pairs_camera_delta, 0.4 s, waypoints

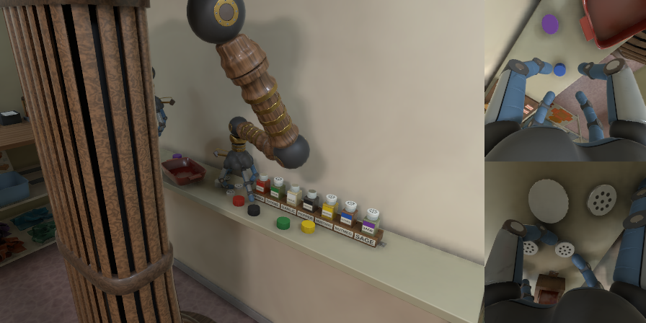R -16 115 1464, 0 92 39, 93 -14 34, 47, tips 0 -33 162, 143 0 160, 0 33 162, -146 0 157. L -446 -151 1639, 0 92 39, 77 25 -59, 75, tips 0 47 179, 47 0 179, 0 -47 179, -47 0 179. Base. Camera 1531, 1 -92 -39

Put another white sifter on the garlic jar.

R: position x=+0 y=+1 z=+0 rotation rx=+0.0 ry=-0.1 rz=+0.0 grip=-16 thumb thumb_x=+0 thumb_y=+9 thumb_z=+1 index index_x=+4 index_y=+0 index_z=-4 middle middle_x=+0 middle_y=-10 middle_z=+1 ring ring_x=+0 ring_y=+0 ring_z=+1 | L: position x=+0 y=+0 z=+0 rotation rx=+0.2 ry=+0.6 rz=-0.6 thumb thumb_x=+0 thumb_y=+0 thumb_z=+0 index index_x=+0 index_y=+0 index_z=+0 middle middle_x=+0 middle_y=+0 middle_z=+0 ring ring_x=+0 ring_y=+0 ring_z=+0 | base forward=+0 left=+0 turn_left=+0.0
